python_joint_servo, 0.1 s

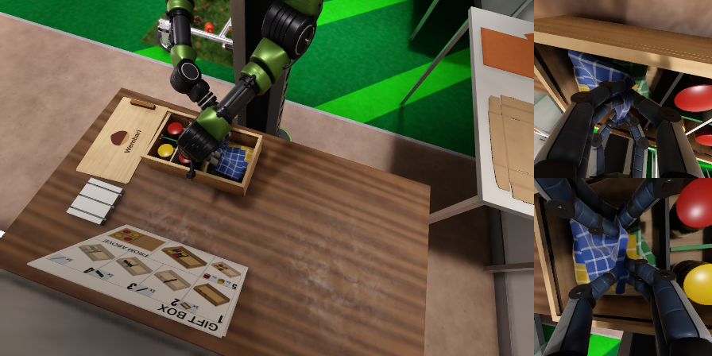R joints -28 -14 87 58 -46 76, 385 22 84, 33 23 -92, 6 -97 -22, 0, tips 0 -7 146, 12 6 147, -12 5 147. L joints -21 18 57 32 -78 115, 454 27 89, -32 19 -93, 6 -97 -22, 0, tips 0 9 145, 12 -4 146, -12 -5 146. Torso joints 842. Base. Camera 775 284 813, -41 -8 -91, -34 94 7
right.servo_j([-0.484, -0.237, 1.510, 1.020, -0.795, 1.325])
right.gripper.move(0.000)
right.move_thumb(0.000, -0.007, 0.146)
right.move_index(0.012, 0.006, 0.147)
right.move_middle(-0.012, 0.005, 0.147)
left.servo_j([-0.365, 0.308, 0.998, 0.562, -1.367, 2.003])
left.gripper.move(0.000)
left.move_thumb(0.000, 0.009, 0.145)
left.move_index(0.012, -0.004, 0.146)
left.move_middle(-0.012, -0.005, 0.146)
torso.move(0.842)
base.move(0.000, 0.000, 0.000)

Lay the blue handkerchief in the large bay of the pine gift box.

right.servo_j([-0.477, -0.236, 1.491, 1.008, -0.787, 1.306])
right.move_thumb(0.000, 0.019, 0.131)
right.move_index(0.012, -0.014, 0.137)
right.move_middle(-0.012, -0.016, 0.137)
left.servo_j([-0.368, 0.328, 0.940, 0.591, -1.332, 1.975])
left.gripper.move(0.001)
left.move_thumb(0.000, -0.014, 0.132)
left.move_index(0.012, 0.013, 0.137)
left.move_middle(-0.012, 0.011, 0.137)
